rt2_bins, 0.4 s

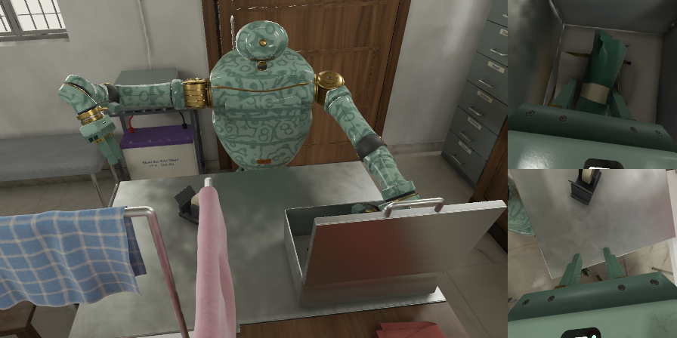R 469 -450 199, 24 35 -91, 97 1 26, 40. L 744 194 38, 21 -55 -80, -98 -8 -21, 55. Base. Camera 1332 -43 769, -81 0 -59, 2 100 -3

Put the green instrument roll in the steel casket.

0 128 128 128 128 128 128 162 126 131 143 128 128 128 120 128 128 128
